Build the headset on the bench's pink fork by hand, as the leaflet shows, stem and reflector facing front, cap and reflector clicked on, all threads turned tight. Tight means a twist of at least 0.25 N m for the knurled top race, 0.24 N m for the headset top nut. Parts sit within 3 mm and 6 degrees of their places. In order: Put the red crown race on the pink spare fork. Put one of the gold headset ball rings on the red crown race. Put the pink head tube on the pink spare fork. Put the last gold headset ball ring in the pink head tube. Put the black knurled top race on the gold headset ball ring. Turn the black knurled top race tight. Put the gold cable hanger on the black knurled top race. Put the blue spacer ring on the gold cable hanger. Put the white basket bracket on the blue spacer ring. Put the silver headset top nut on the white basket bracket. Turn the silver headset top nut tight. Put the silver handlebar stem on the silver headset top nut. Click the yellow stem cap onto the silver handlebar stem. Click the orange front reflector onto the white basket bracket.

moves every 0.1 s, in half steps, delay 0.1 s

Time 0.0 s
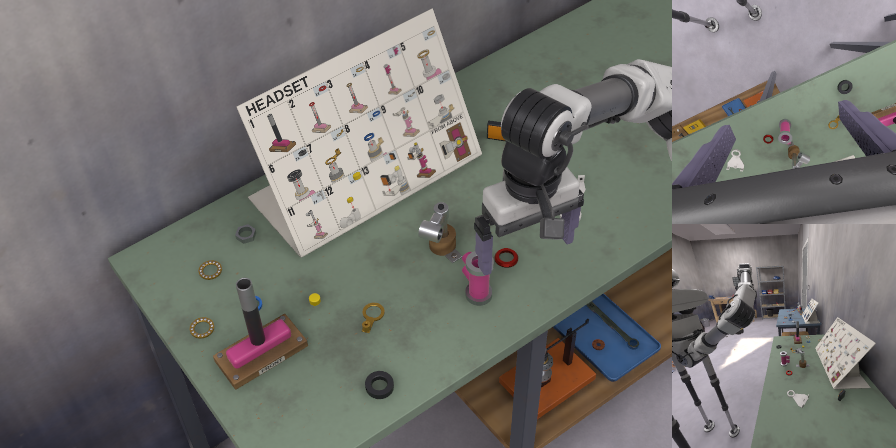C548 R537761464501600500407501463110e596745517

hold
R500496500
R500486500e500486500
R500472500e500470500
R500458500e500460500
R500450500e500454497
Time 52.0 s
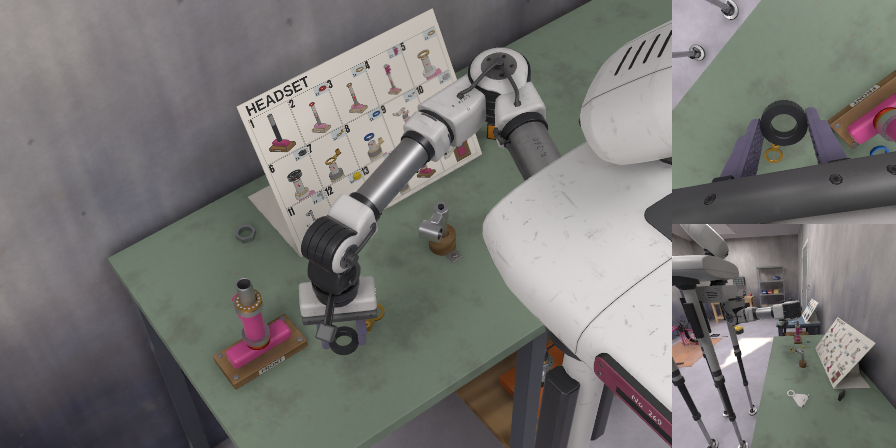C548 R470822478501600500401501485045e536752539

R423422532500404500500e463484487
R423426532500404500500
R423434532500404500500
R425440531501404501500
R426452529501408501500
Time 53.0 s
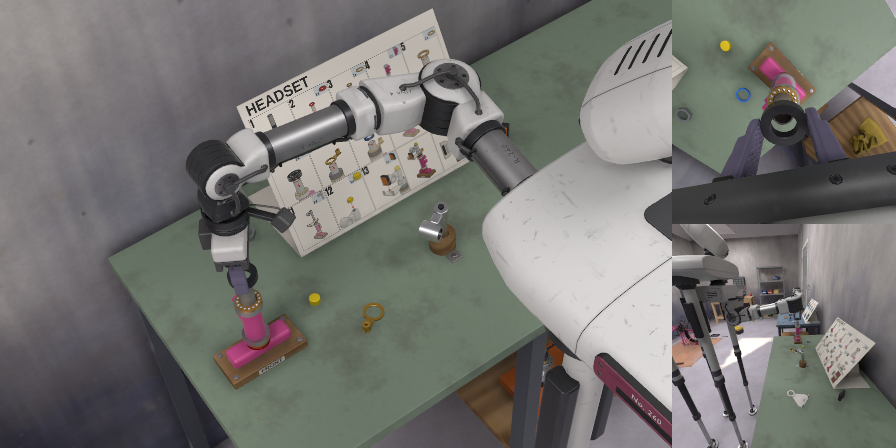C548 R435798491501600500504500400045e515749530

hold
hold
R500504500
R500510500501500501500
R500514500
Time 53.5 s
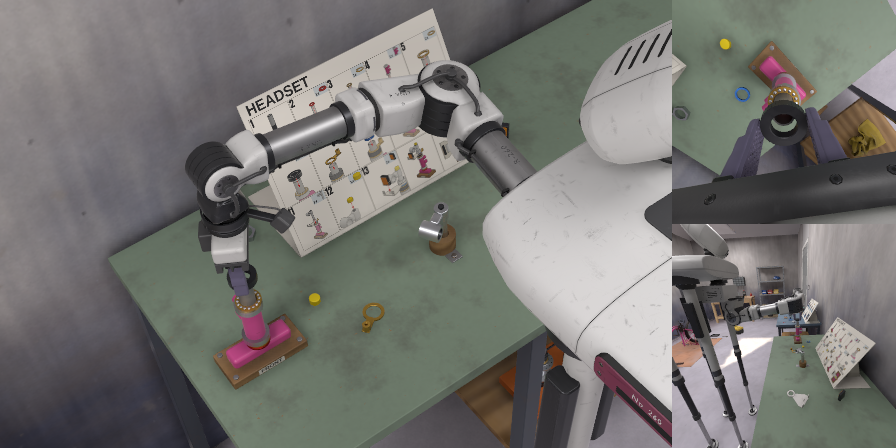C548 R435800491501600500506500400045e515750530

R500514500
R500516500
R500522500
R500532500
R500540500
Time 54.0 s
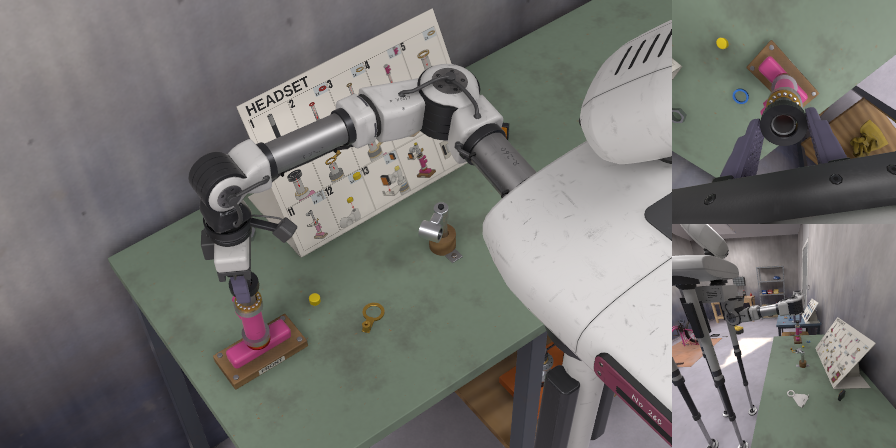C548 R435805491500600501506501400045e515752531

R500534500
R500522500
hold
R501502499
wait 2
R500502500500546500500
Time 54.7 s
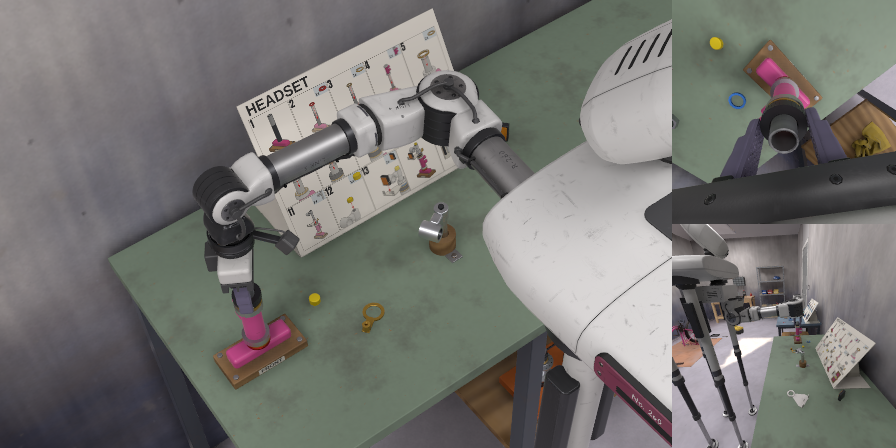C548 R435811491500600501506501400045e515755531

R500502500500594500500
R500502500500612500500
R500502500500610500500
R500502500500610500500
R500502500500612500500
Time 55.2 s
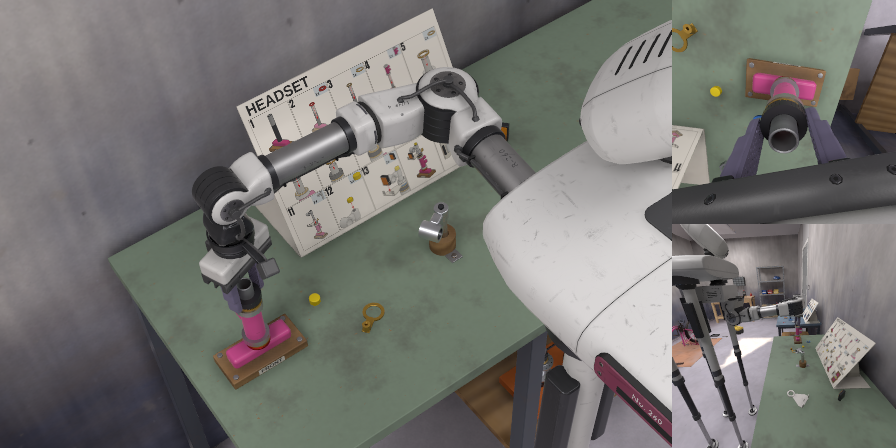C548 R435811491501600501435501424045e515753531

R500502500499612501500
R500502500499612501500
R500502500500612500500e499496499
R500502500501610501500
R500502500501610501500
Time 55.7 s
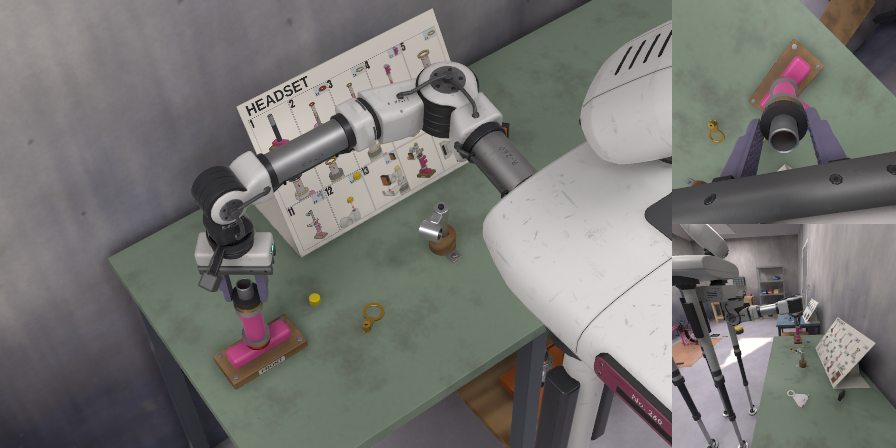C548 R435811491501600500402501519045e515750530

R500502500501612501500
R500502500501612501500
R500502500501612501500
R500502500501612501500
R500502500501610501500
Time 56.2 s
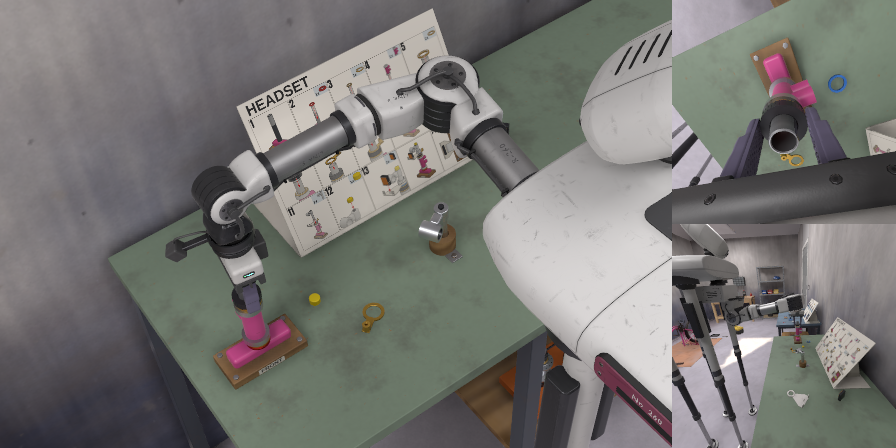C548 R435811491501600500467500594045e515747530

R500502500501610501500
R500502500501612501500
R500502500500612500500
R500502500500612500500
R500502500500612500500
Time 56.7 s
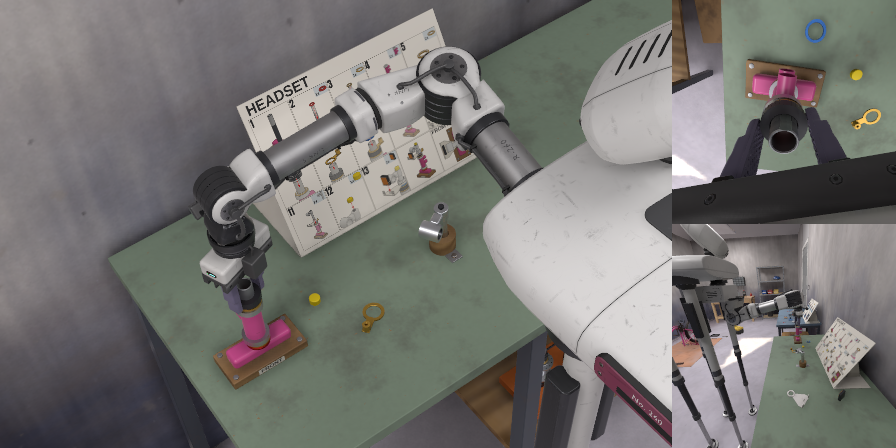C548 R435811491500600500565500576045e516742529

R500502500500612500500
R500502500500610500500
R500502500500610500500
R500502500500612500500
R500502500500604500510
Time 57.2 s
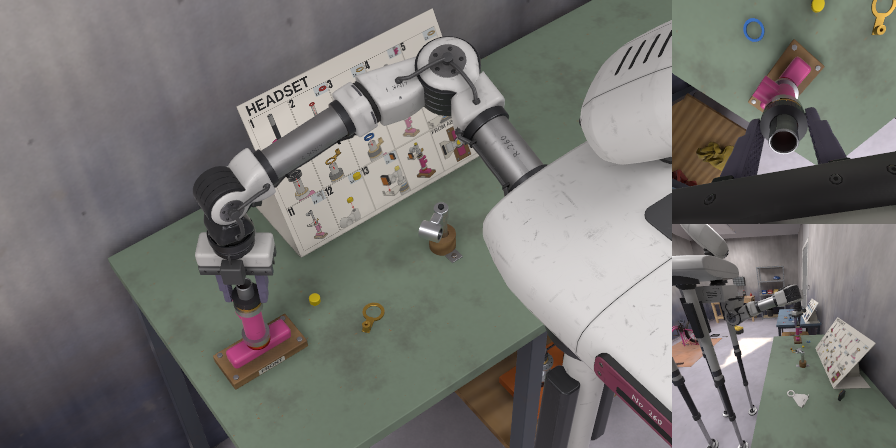C548 R435811491500600500600500491045e516735527

R500502500500564500500
R500502500500524500500
hold
hold
hold
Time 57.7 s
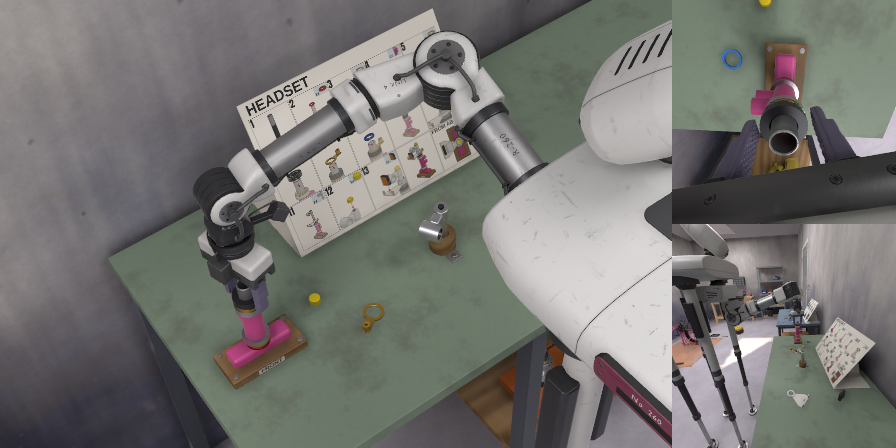C548 R435811491500600500577500436055e515732525

R500498500500454500500
R501496501500408500500
R500498503500392500500
R499500501500392500500
R499500499500390500500
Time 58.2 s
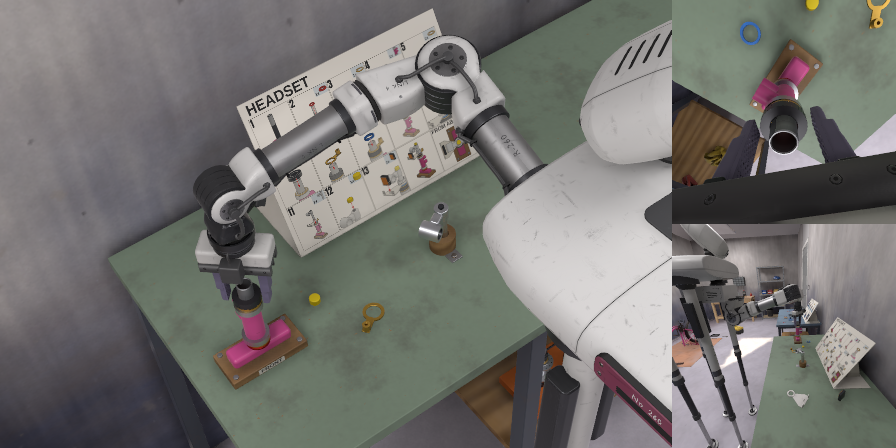C548 R435811491500600500599500484055e516735527

R500500500500390500500
R500500500500392500500
R500500500500392500500
R501500499500392500500
R500500500501392501500e502524507
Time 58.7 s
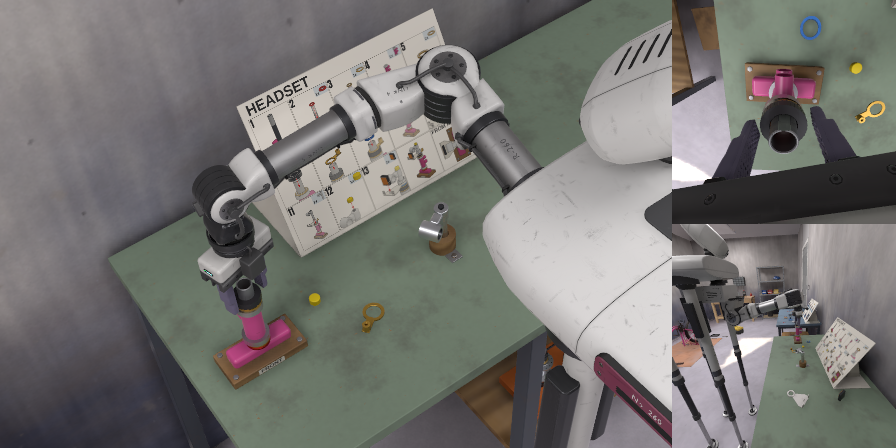C548 R435811491501600500556500583055e516741529

R500500500500390500500
R500500500500390500500
R500502500500392500500
R500500500500392500500
R500500500500392500500
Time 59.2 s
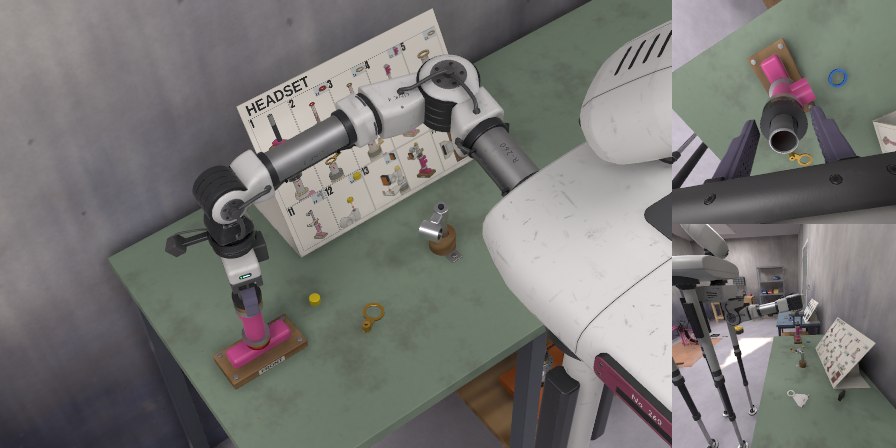C548 R435811491500600500458500591055e516747530

R500500500500392500500
R500500500500390500500
R500500500500390500500
R500500500500392500500
R500500500500392500500
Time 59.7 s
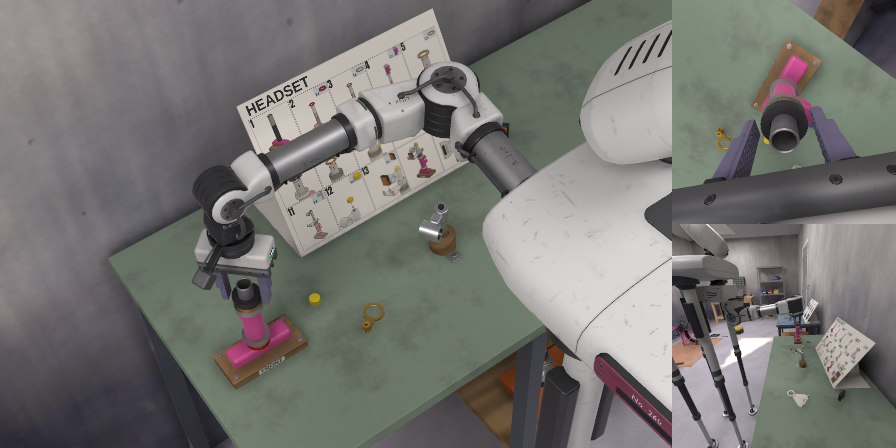C548 R435811491500600500401500511055e516751531

R500500500500392500500
R500500500500392500500
R500500500501390499500
R500500500501398499460
R499500499500438500460
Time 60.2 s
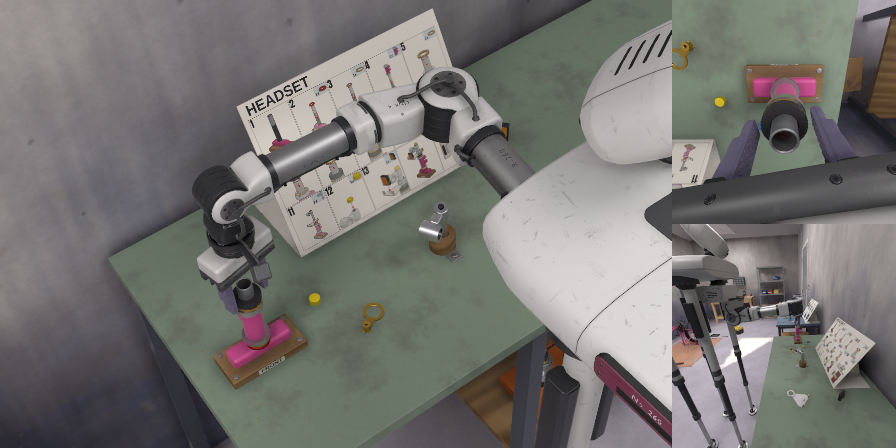C548 R435811491501600501439501421055e515753531

R500502500500478500460
hold
R500500500
R500500500500500500460
R500500500500500500490
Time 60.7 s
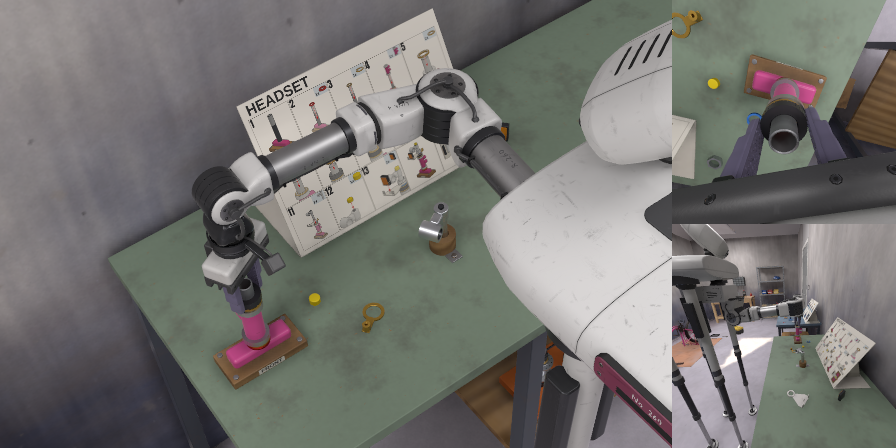C548 R435811491501600501455501411045e515754531

R500500500500500500490
R500500500500500500490
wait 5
R500500500500546500500
R500500500500592500500e500500500
R500500500500608500500
R500500500500608500500
R500500500501610501500
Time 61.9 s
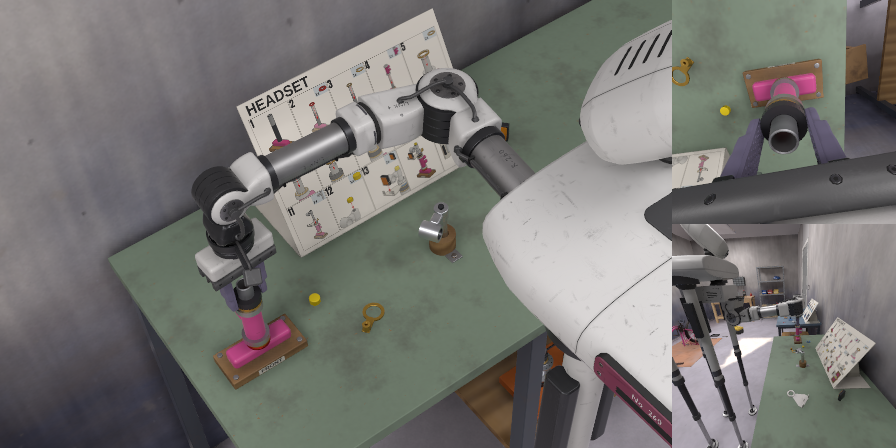C548 R435811491501600500421501439045e515753531

R500500500501610501500
R500500500501608501500
R500500500501608501500
R500500500501610501500
R500500500501610501500
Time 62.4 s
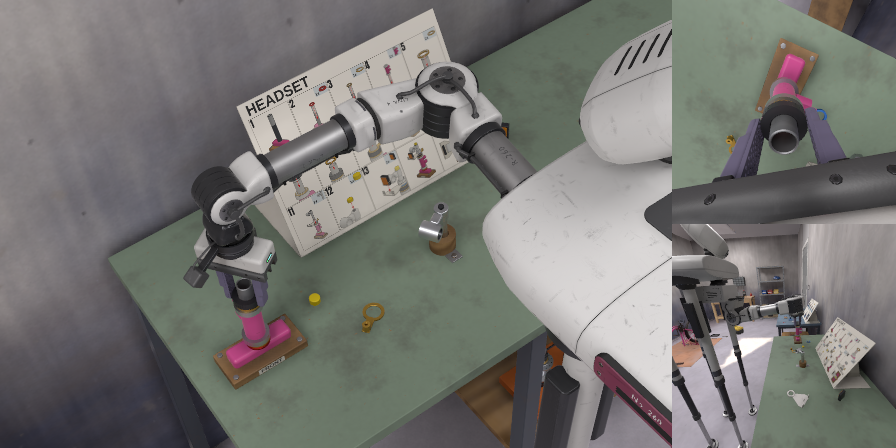C548 R435811491501600500407501536045e515750530

R500500500501608501500
R500500500501608501500
R500500500501610501500
R500500500501610501500
R500500500501608501500
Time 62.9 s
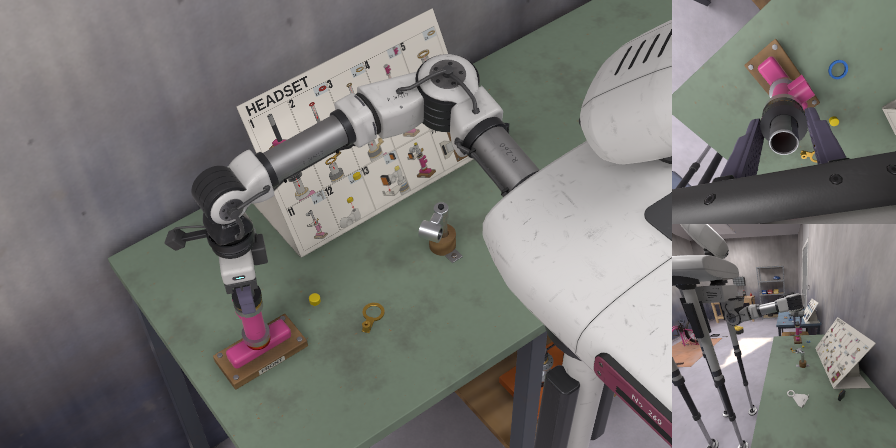C548 R435811491501600500493500600045e516746530

R500500500501608501500
R500500500500610500500
R500498500500610500500
R500498500500608500500
R500498500500608500500
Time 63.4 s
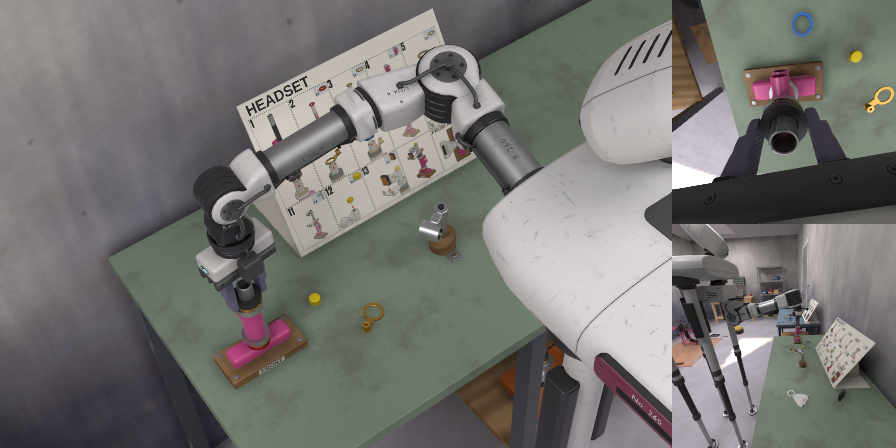C548 R435811491500600500582500557045e516741528

R500498500500610500500
R500498500500610500500
R500498500500610500500
R500498500500602500510
R500498500500562500500e500492497
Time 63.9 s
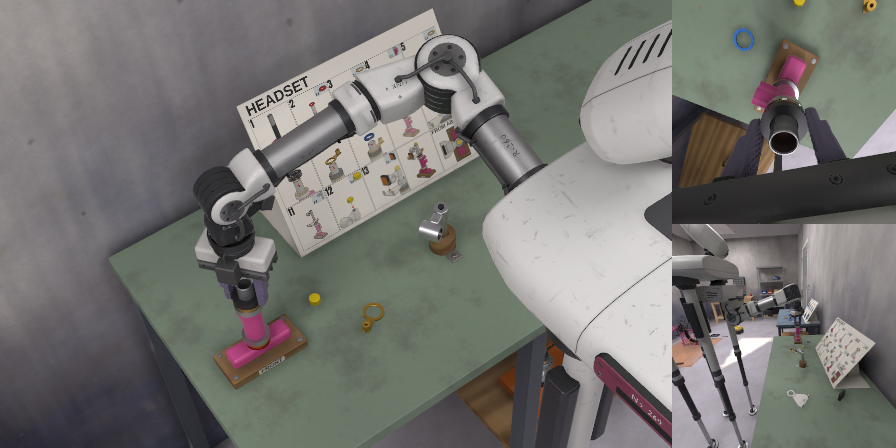C548 R435811491500600500591500459045e516734526

R500498500500522500500
hold
hold
hold
hold
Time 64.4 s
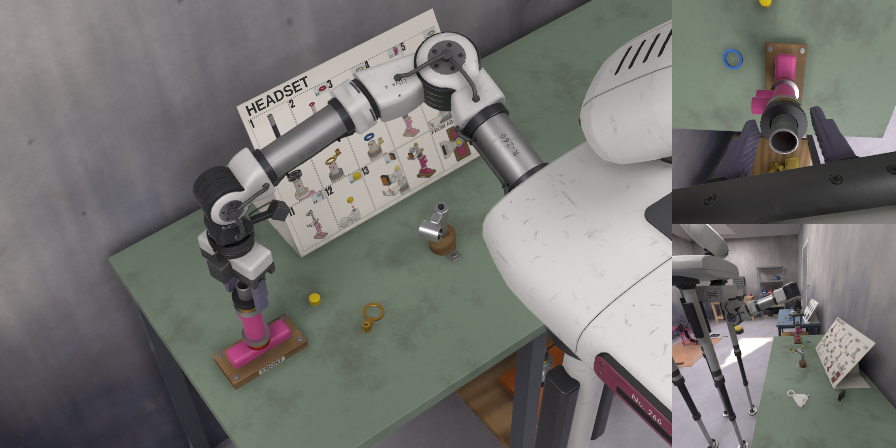C548 R435811491500600500576500435055e516733526

hold
R500502500500454500500
R500502500500408500500
R500500500500392500500
R500500500500392500500
R500500500500392500500
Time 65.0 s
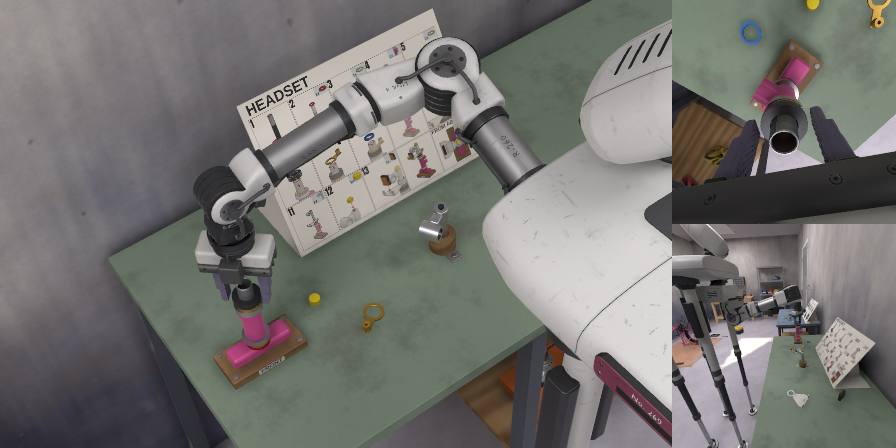C548 R435811491500600500600500495055e516737527

R500500500501392499500
R500500500501392499500
R501500499500390500500
R500500500500390500500
R500502500500392500500
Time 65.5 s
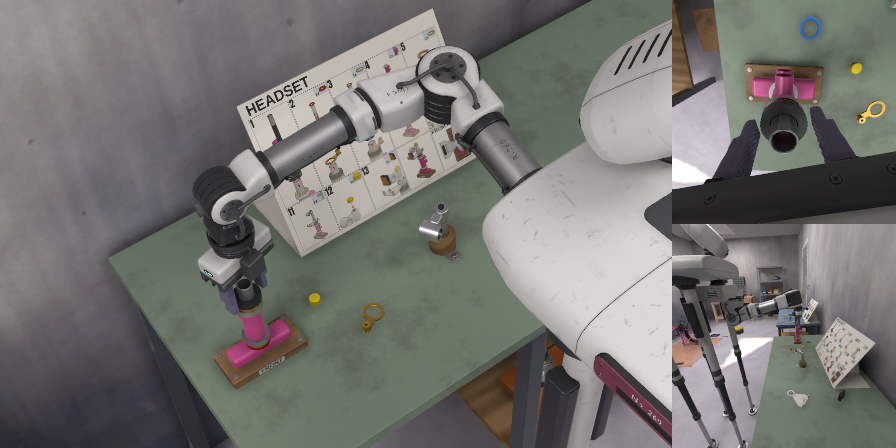C548 R435811491500600500556499583055e516742529

R499500499500392500500
R500500500500392500500
R500500500500392500500
R500500500500390500500
R500500500500390500500e497522503
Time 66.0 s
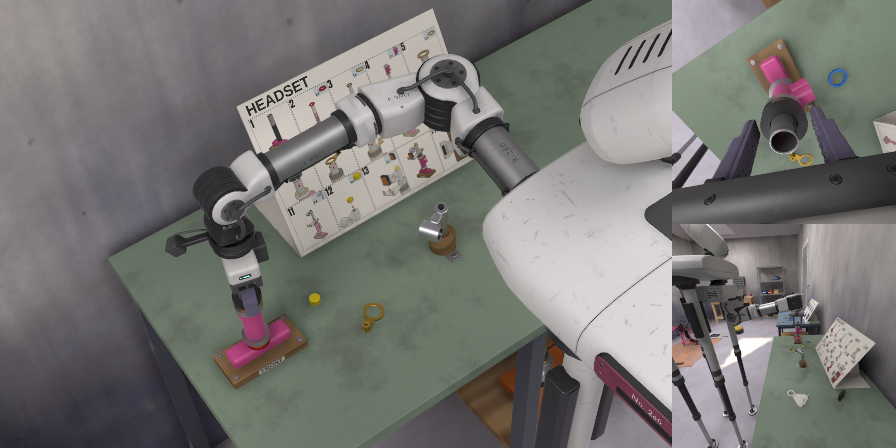C548 R435811491500600500459500591055e516747530

R500500500500392500500
R500500500500392500500
R500500500501392499500
R500500500501392499500
R500500500500392500500
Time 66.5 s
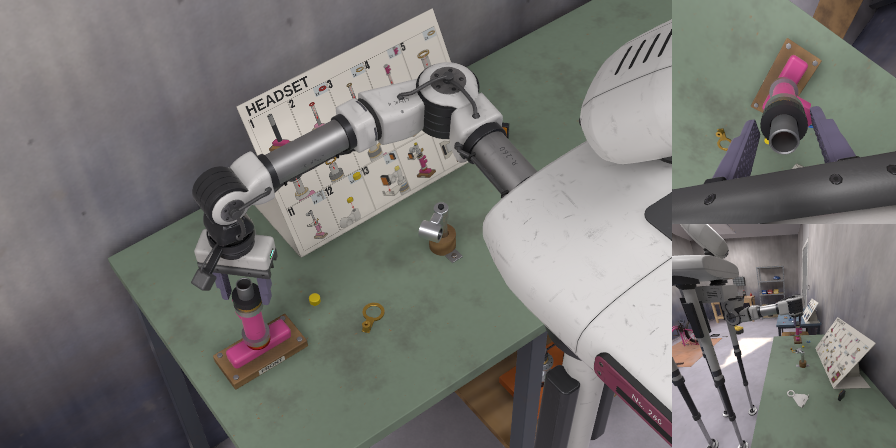C548 R435811491501600501401500512055e515751531

R500500500500390500500
R500500500500390500500
R500500500500392500500
R500500500500400500460
R500500500501436499460
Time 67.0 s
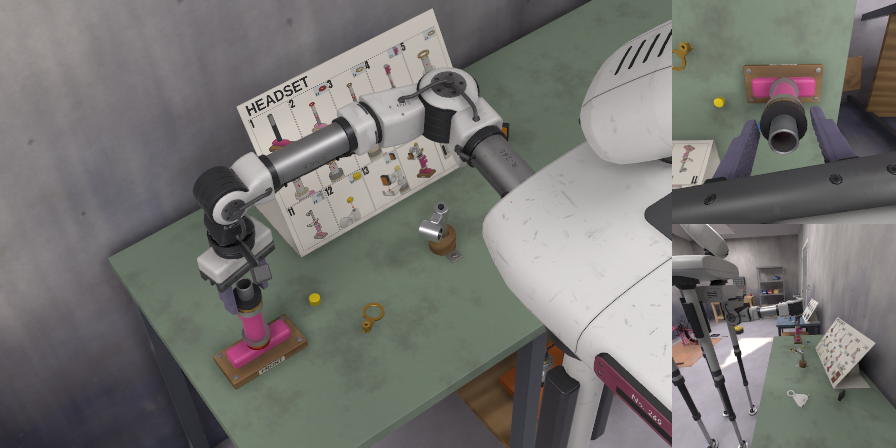C548 R435811491500600500438500422055e516754531

R500500500501478499460
hold
hold
R500502500499500501490
R500502500499500501490
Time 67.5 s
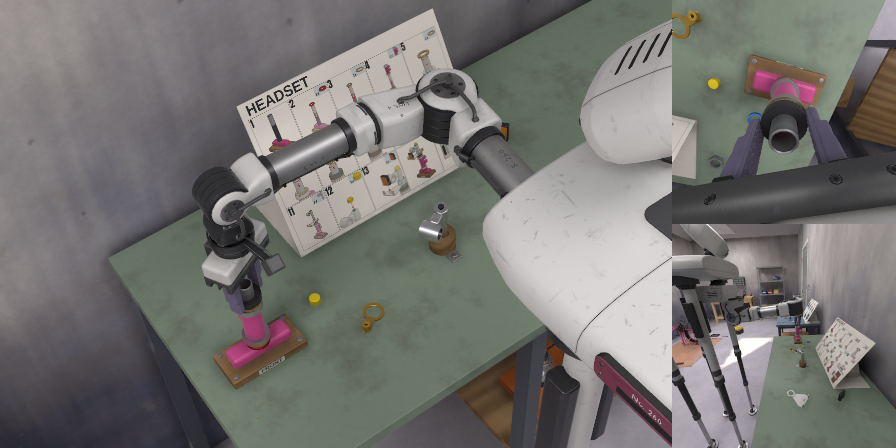C548 R435811491501600501454501411045e515754531

R500500500499500499490
hold
hold
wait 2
R500502500500546500500
R500502500500590500500
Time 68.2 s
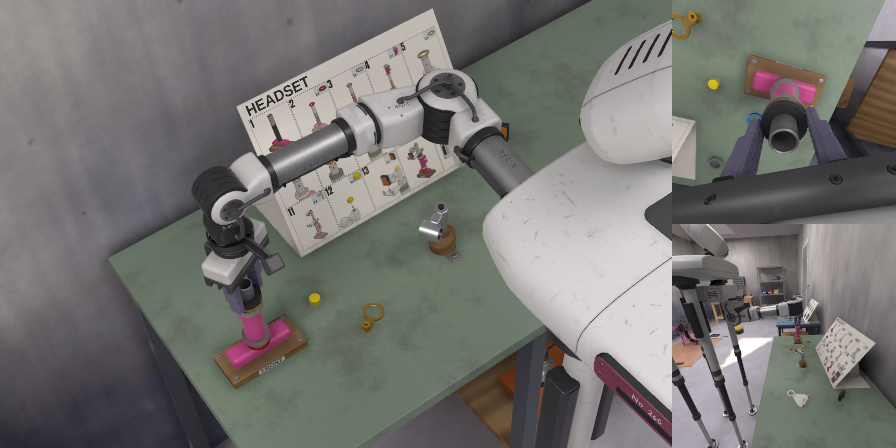C548 R435811491501600500454501411045e515754531

R500502500500606500500e500500500
R500502500501608501500
R500502500501610501500
R500502500500610500500
R500502500499608501500
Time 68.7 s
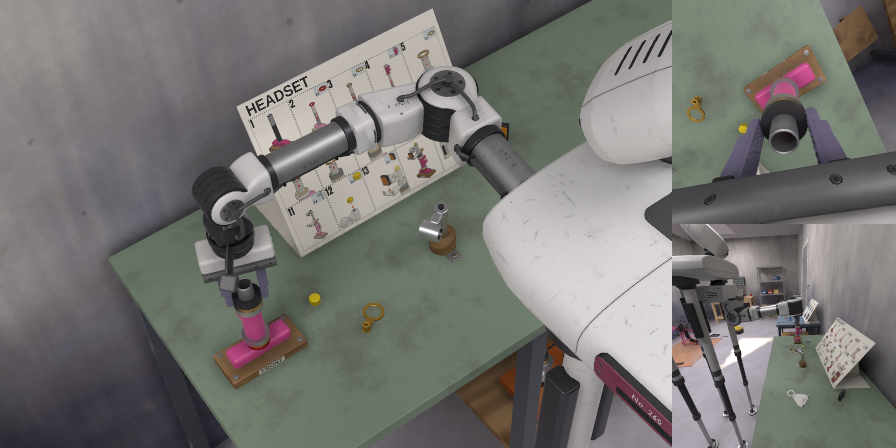C548 R435811491501600501401501486045e515752531

R500502500499608501500
R500502500501608501500
R500502500501610501500
R500502500501610501500
R500502500501608501500
